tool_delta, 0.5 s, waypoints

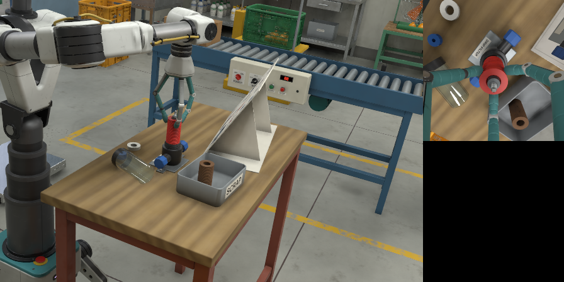R -44 561 1343, 0 100 0, 97 0 -26, 37, tips 0 -25 199, 21 12 199, -22 13 199. Camera 704, 5 41 91, 99 -12 0

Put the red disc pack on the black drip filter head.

R500500465500500503511t500494500i507504500m494504500
